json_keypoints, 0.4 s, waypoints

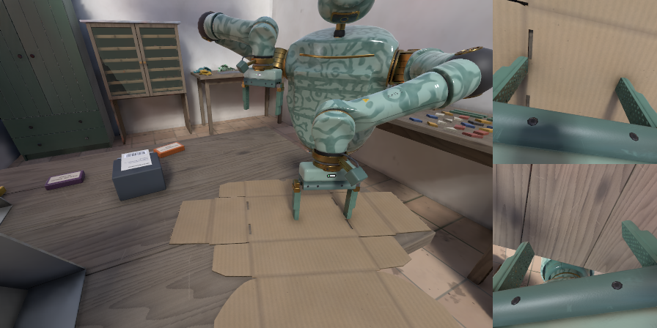R 436 -136 175, 0 -1 -100, 1 -100 1, 110. L 641 155 16, 9 7 -99, 58 -81 0, 110. Base. Camera 1064 240 365, -72 -50 -48, -57 82 -1
{"right": {"points": [435.6, -134.2, 295.4, 435.0, -70.6, 174.6, 436.3, -200.6, 176.1]}, "left": {"points": [629.9, 146.7, 135.2, 679.1, 102.3, 16.0, 603.3, 207.4, 16.0]}, "base": [0.0, 0.0, 0.000]}

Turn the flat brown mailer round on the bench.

{"right": {"points": [435.9, -133.9, 295.7, 435.3, -70.3, 175.0, 436.6, -200.3, 176.5]}, "left": {"points": [608.5, 139.4, 131.2, 651.6, 89.7, 11.6, 587.3, 202.7, 12.2]}, "base": [-0.1, 0.0, 0.000]}
